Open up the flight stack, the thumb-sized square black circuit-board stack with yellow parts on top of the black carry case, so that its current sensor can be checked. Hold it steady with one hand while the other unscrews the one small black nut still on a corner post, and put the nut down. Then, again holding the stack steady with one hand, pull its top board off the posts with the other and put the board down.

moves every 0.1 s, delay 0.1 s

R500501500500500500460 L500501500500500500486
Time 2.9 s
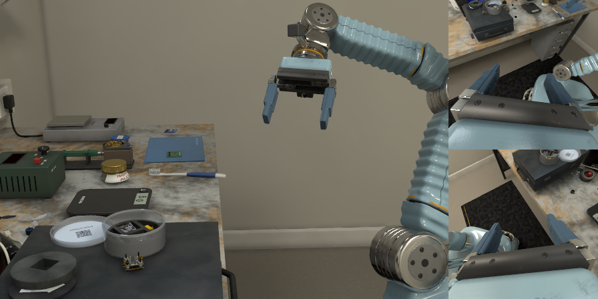C517 R535561476474568431406497533094e623555507 L599560392427555541555511583094e713561383

R495502493500501500460 L492502499501499501500
R488504483500502500467 L480503498502498503500
R479506472499502500500 L466504497504497505500
R473507464499503500500 L456505497505497507500
R468508459499504500500 L449506496506496508500
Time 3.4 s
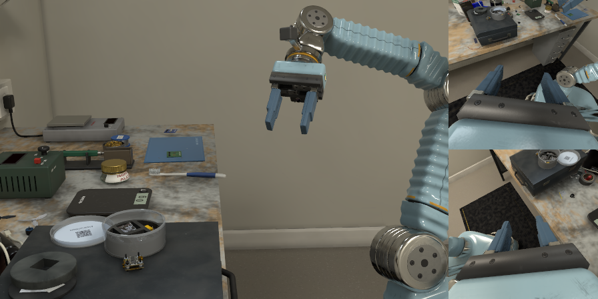C517 R529563468472567431406497535052e621554505 L590561391424550541552510585080e710559383

R467508455499505500500 L446506495506495509500
R466508454499505500500 L445506495506495510500
R466508454498504500500 L446505495506495510500
R465508454498504501500 L445505494506494510500
R465508454498505501500 L445505494506494509500
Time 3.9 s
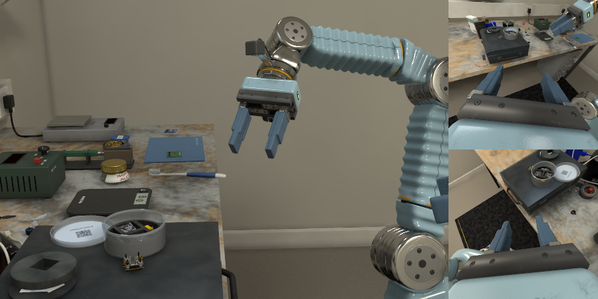C517 R512567445468567433409499542052e609549500 L562564389414534539544508589080e693551382

R466507454499505501500 L445506494506495509500
R466507454499504500500 L445505494507495510500
R466507454499504500500 L445506494507495510500
R466508454498505501500 L446505494506495510500
R468507456498505501500 L448504494506495509500e448502508
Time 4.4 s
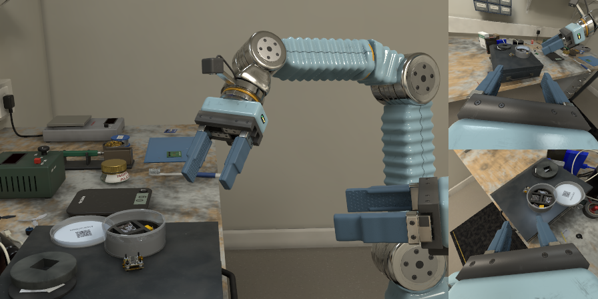C517 R495570421463566435413499549052e590546494 L534566386407516534535504593080e668546386

R470506459498504501500 L452504495506495509500
R474505464498503501500 L459503496505496508500
R478505470499503501500 L466503496504496507500
R486502480 L478501498503497505500
R494500491499501500500
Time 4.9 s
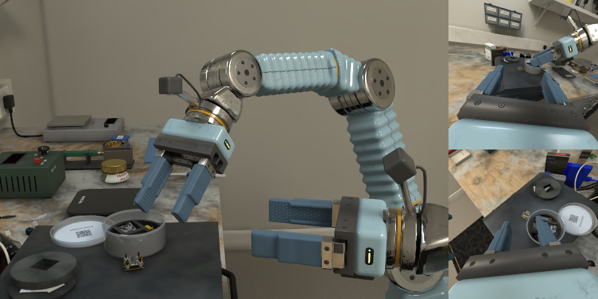C517 R481573402459565436416500554052e569549490 L512568383404502528528500596080e645549388

L499499499
hold
hold
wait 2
R502501500 L502501501
R503501501
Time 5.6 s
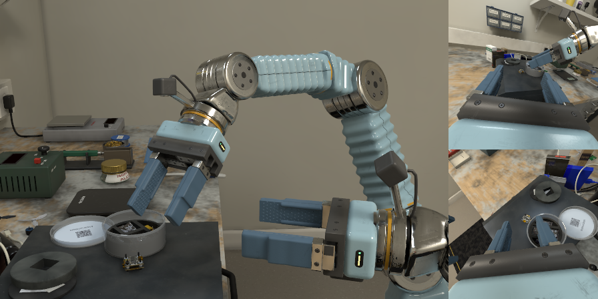C517 R480573401458564436416500554052e565550489 L511568383404500527527500596080e642550389

hold
hold
hold
R497501495504500498460
R493501490507501496460
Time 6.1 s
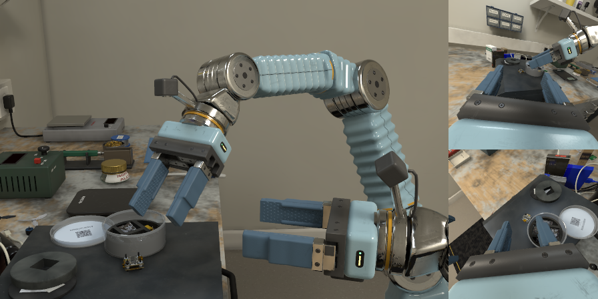C517 R481574401459565436416500554052e566550490 L511568383404500527527500596080e642550389

R488503487509501494460
R487504487509502494474e464515476
R488509486507502496500e475511475
R492513485504501498500e486506481
R493516488e491504489
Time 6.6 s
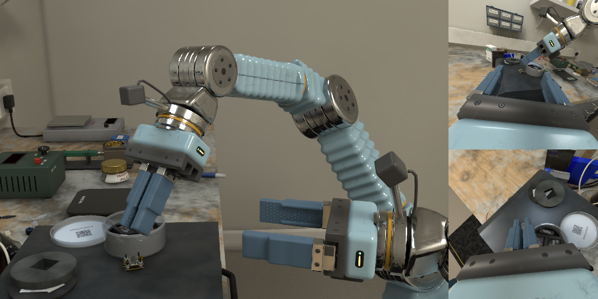C517 R475576394464576447417500556009e550556481 L511568383404500527527500596080e642550389

R494516490e494504492
R496511493e497503495
R499505497
hold
hold
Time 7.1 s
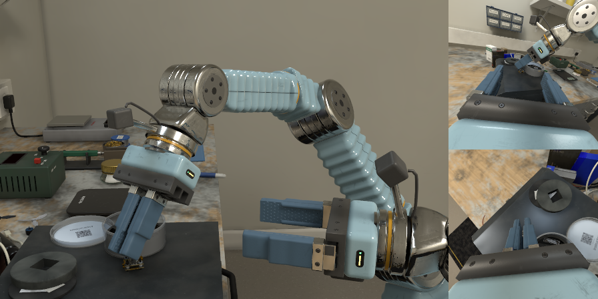C517 R472582390464577447417500556009e547557477 L511568383404500527527500596080e642550389

hold
R501501501
R500502501
R500503501
R501503500
R501503500
R501503500
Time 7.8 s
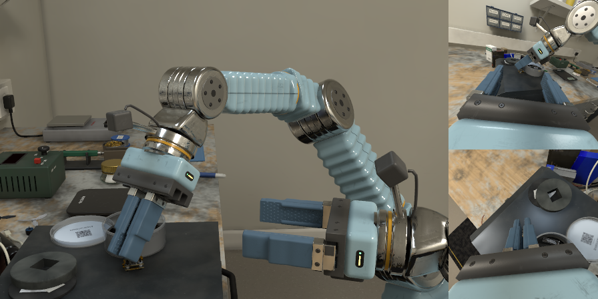C517 R472582391464577447417500556009e547557478 L511568383404500527527500596080e642550389

hold
R501502500
R501502500
R501503500
R501500500
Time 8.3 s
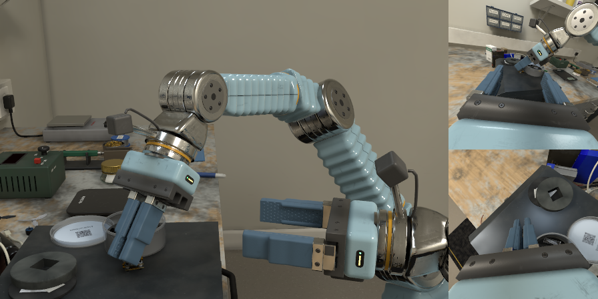C517 R472583391464577447417500556009e547557478 L511568383404500527527500596080e642550389

hold
hold
hold
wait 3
R502500500
hold
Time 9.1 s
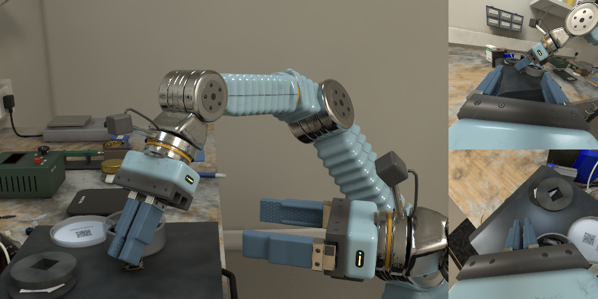C517 R472583391464577447417500556009e547557478 L511568383404500527527500596080e642550389

hold
R501500500500500500491
hold
hold
hold
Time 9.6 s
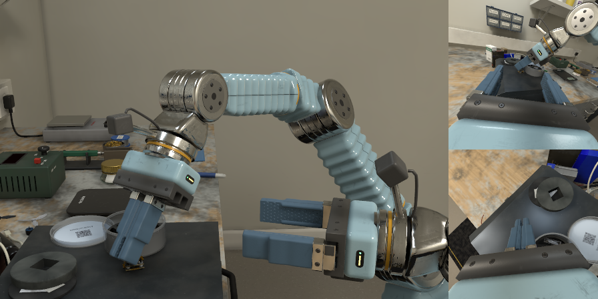C517 R472583391464577447417500556003e547557478 L511568383404500527527500596080e642550389

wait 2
R505496500499496501500 L501500500500500500460
R510492499498492503500 L501500500500500500460
R514489499497488504500 L501500500500500500461
R516488499497487503500
R516487500497486503500 L501501501
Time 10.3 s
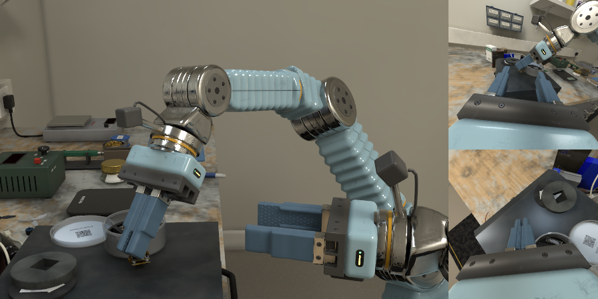C517 R475581390467574442412499548003e549556480 L511568383404500528528500596048e642550389

R516487499496486503500 L501501501499500501500
R516488499496485504500 L499501502498500501500
R516488498496484504500 L497501502496500501500
R515489498496483504500 L495502503494500502500
R515488498495482504500 L494503504492500503500
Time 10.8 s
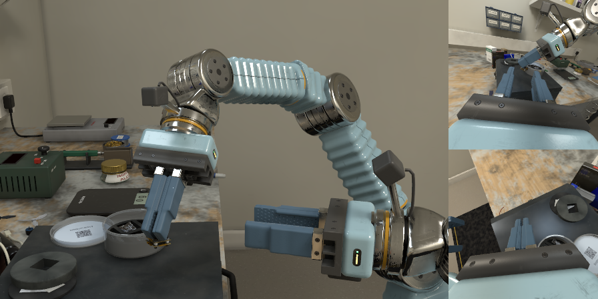C517 R483574390479569430403495525003e551555483 L510568383404500528528503596038e642550389

R515489498495482505500 L493502505491500503500
R516489497495482505500 L492501505491500503500
R516489498495481505500 L492502504491500502500
R515489498495481504500 L492503504491500502500
R515489498496481504500 L493502505491500503500
